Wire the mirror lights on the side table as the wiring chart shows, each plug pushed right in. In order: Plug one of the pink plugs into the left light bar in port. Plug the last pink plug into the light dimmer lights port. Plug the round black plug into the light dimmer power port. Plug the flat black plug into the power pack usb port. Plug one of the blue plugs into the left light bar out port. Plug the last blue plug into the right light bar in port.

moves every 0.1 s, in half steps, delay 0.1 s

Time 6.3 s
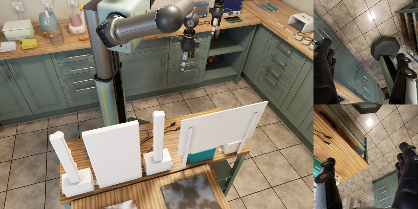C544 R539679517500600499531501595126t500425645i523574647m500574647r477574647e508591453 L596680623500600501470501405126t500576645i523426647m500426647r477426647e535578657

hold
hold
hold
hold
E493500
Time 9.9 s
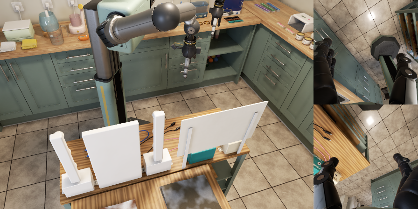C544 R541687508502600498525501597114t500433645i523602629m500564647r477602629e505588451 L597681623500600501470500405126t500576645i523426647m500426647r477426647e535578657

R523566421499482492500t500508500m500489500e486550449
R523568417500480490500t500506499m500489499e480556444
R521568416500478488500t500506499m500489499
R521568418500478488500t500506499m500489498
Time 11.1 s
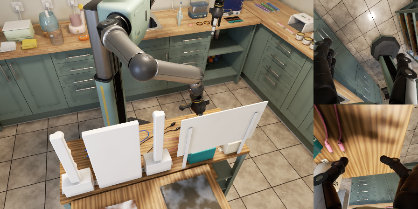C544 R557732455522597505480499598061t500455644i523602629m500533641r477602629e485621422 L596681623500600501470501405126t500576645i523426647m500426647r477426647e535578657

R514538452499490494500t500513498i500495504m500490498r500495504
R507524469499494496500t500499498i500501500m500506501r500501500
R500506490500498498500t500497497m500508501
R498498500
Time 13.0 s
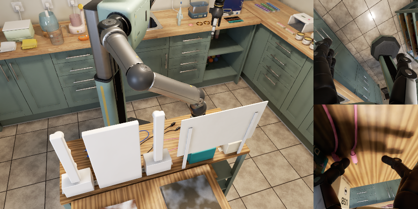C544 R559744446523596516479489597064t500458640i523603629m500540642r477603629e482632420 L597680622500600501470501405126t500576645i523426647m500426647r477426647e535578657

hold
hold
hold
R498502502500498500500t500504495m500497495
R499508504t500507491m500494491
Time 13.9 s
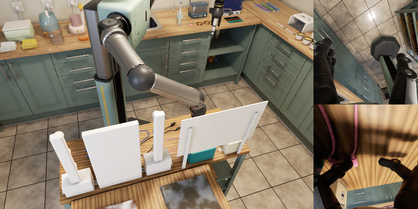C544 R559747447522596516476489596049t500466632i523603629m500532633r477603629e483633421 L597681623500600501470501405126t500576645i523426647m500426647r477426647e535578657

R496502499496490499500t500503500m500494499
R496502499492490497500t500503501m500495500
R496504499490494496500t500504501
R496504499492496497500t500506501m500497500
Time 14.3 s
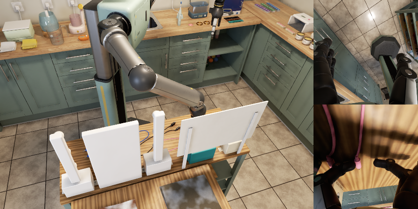C544 R559748447522596515467492594032t500472628i523603629m500522631r477603629e484633421 L596681623500600501470501405126t500576645i523426647m500426647r477426647e535578657

R498506502492496497500t500503500i500500501m500498499r500500501
R498506502492498497500t500507497i500496503m500490495r500496503
R498502500494500497500t500511494i500494505m500482490r500494505
R498500500t500513494i500491507m500481489r500491507
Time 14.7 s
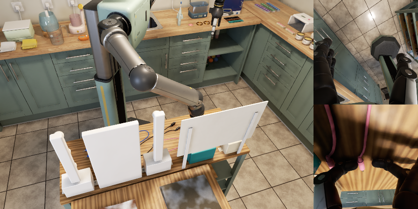C544 R559750447524597510464499593024t500477629i523603629m500518630r477603629e484634421 L596680623500600501470501405126t500576645i523426647m500426647r477426647e535578657

Rt500500502i500498502m500507504r500502498
Rt500497503i500498501m500513507r500510491
Rt500496503m500516508r500512490
Rt500497501i500499500m500507503
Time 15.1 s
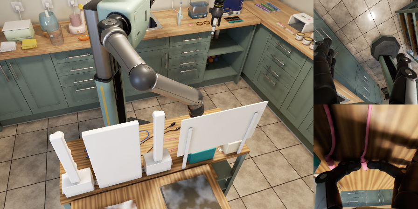C544 R559749447523597510464499593014t500482628i523601631m500513628r477595636e484633422 L596681623500600501470501405126t500576645i523426647m500426647r477426647e535578657

Rt500499500m500501500r500504496
Rt500505500i500502498m500496499
R496500497t500507500i500502499m500494499
Rt500506500r500502498
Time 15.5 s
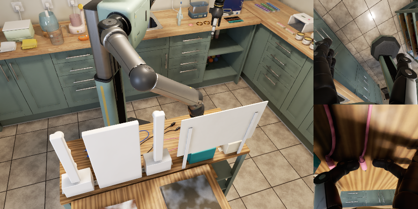C544 R559749447523597510464499593022t500480629i523601630m500519631r477601631e484633422 L596681623500600501470501405126t500576645i523426647m500426647r477426647e535578657

R496500497m500495500
Rt500502500m500495500
Rt500502500m500495500
Rt500503500m500495500
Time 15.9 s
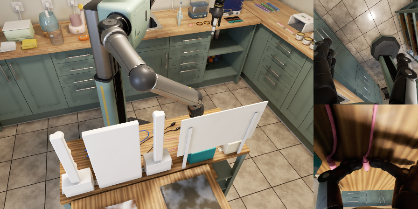C544 R558750446524597510464499593011t500485629i523604628m500513631r477599632e484633421 L597681623500600501470501405126t500576645i523426647m500426647r477426647e535578657

Rt500499499m500499499
R498498500t500505496i500496504m500490494r500502499
Rt500511492i500494505m500482487r500499501
R498494500t500515490m500478484r500495504
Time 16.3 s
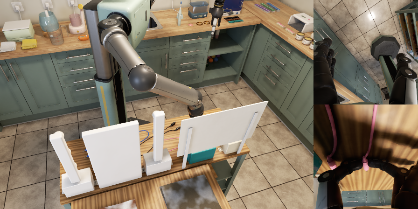C544 R558749446524597509464500593007t500486629i523604628m500511630r477599632e484633421 L596681623500600501470501405126t500576645i523426647m500426647r477426647e535578657

R498486500i500494505r500494505
R497480504500502500500t500515491i500494505m500478485r500493505
R492472511502508500500t500511493i500494505m500482489r500493505
R485466516506516499500t500508496i500494505m500487493r500493505
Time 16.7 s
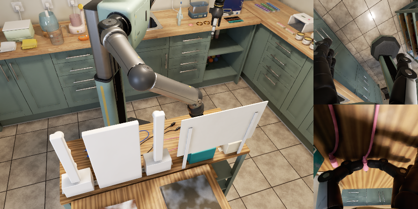C544 R558747447524597509465500594006t500487628i523598633m500510630r477594636e483632421 L597681623500600501470501405126t500576645i523426647m500426647r477426647e535578657

R479462517510522500500t500506497i500493505m500489494r500493504
R473462516512526502500i500493504r500495503
R470462513514530500500i500494504r500499501
R464464511516534501500i500494504r500497501
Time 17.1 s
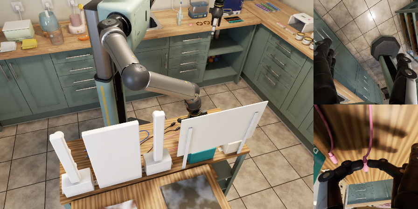C544 R555740450526596512480493598005t500487629i523590639m500510630r477586642e477630418 L596680623500600501470501405126t500576645i523426647m500426647r477426647e535578657

R460468508518534499500i500493504r500498501
R455472505516532499500i500496502r500499500
R449476502516532499500i500499500r500497501
R448480498516534499500i500499500
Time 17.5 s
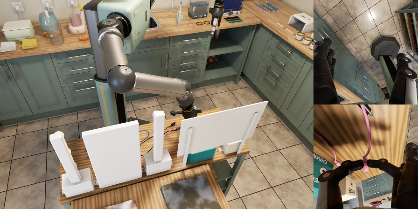C544 R546733452530594516505482598005t500487629i523583643m500510630r477584643e464630414 L596681623500600501470501405126t500576645i523426647m500426647r477426647e535578657

R444484493517534497500i500498501r500496502
R443488491517534497500i500496502r500496502
R440492484519534497500
R442494481517532495500
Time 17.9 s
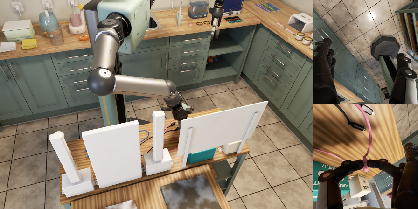C544 R535729451537591519529470591005t500487629i523581644m500510630r477580644e446631412 L596680623500600501470501405126t500576645i523426647m500426647r477426647e535578657

R443496477517532495500
R441500475517532495500
R446502471515532492500
R448506468515532492500
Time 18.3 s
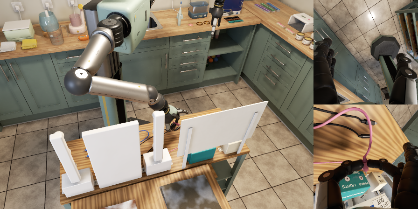C544 R524729447544587520547458578005t500487629i523579645m500510630r477578645e425632414 L596680623500600501470501405126t500576645i523426647m500426647r477426647e535578657

R449508464516532490500
R452512460514532490500e431502530
R458514459514534488500e439506529
R462516458512534486500e452500525
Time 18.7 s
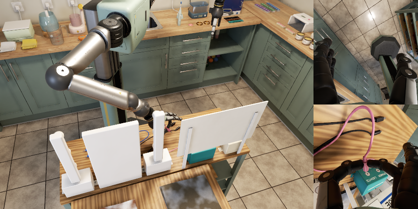C544 R512731439556581517562446557005t500487629i523579645m500510630r477578645e407632420 L596680623500600501470501405126t500576645i523426647m500426647r477426647e535578656

R464520460510532487500e472486514
R468524460510532485500e491484505
R473526463508530485500t500507496i500499500m500488493e505488497
R479524466506526487500m500487492e515494492
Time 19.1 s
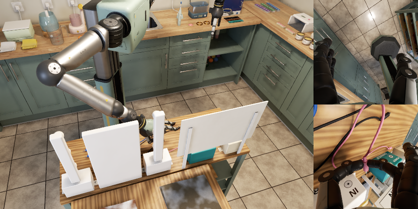C544 R505734431565575510567436538005t500487629i523579645m500510630r477578645e400630424 L596680623500600501470501405126t500576645i523426647m500426647r477426647e535578656

R482522473504522488500t500509495i500499500m500485490e520496489
R487516482503516492500t500510494i500499500m500484489r500499500e522500487
R493508493501508496500t500506496i500498501m500489493r500498500
R498500500i500499500r500499500
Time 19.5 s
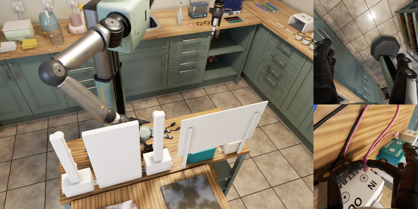C544 R501740423573568499567429521005t500487629i523578645m500510630r477578645e403629422 L596680622500600501470501405126t500576645i523426647m500426647r477426647e535578656

hold
Rr500501500
hold
R498498498502500500500
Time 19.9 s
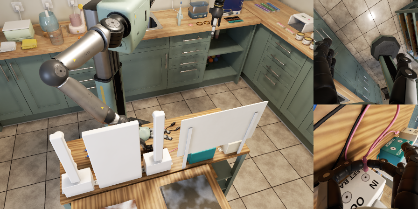C544 R500740423573568499567428521005t500487629i523577645m500510630r477577645e404629421 L596680622500600501470501405126t500576645i523426647m500426647r477426647e535578656

R498500488506496501500
R499500480508494501500
R501498480e509496493
R504498485e513498492
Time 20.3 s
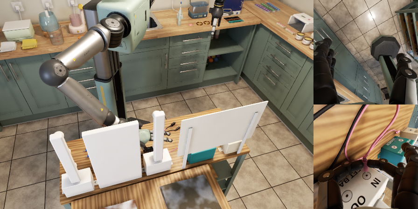C544 R501740420573568503566428520005t500487629i523577645m500510630r477577645e404628421 L596680622500600501470501405126t500576645i523426647m500426647r477426647e535578656

R506500487e511502494
R506500489e509504495
R504500490e509502495
R501498492
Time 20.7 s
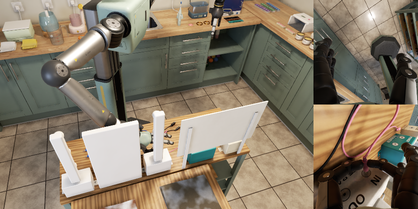C544 R502741417573568503566428520005t500487629i523577645m500510630r477577645e406628420 L596680622500600501470501405126t500576645i523426647m500426647r477426647e535578656

R501498492
R499498492
R499496492t500508496i500501500m500487492
R500496490t500510494m500484489
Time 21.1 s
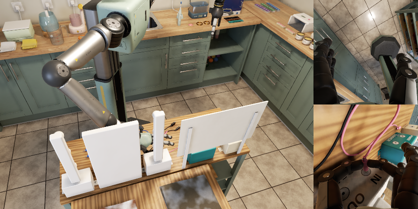C544 R502741415573568504566428520005t500487629i523577645m500510630r477577645e407628420 L596680623500600501470501405126t500576645i523426647m500426647r477426647e535578656

R502498488t500511493m500482487
R502498488t500513492m500480485
R502496484t500514491m500478483
R503496480m500477482
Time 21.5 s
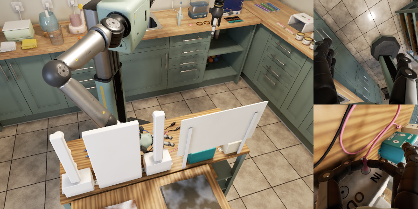C544 R503741414573568504567428520005t500487629i523578645m500510630r477577645e407628420 L596680623500600501470501405126t500576645i523426647m500426647r477426647e535578656

R504496476
R504496476
R503496478
R503496482
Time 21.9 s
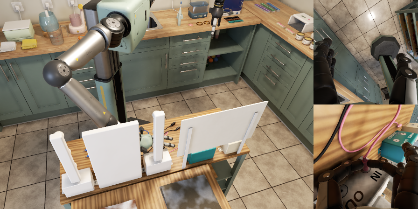C544 R503741413573569504567428519005t500487629i523578645m500510630r477577645e408629420 L596681623500600501470501405126t500576645i523426647m500426647r477426647e535578656

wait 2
R500496488t500509494m500485490
R499496494t500502499m500497499
R496496497t500499500m500501500
R494496499
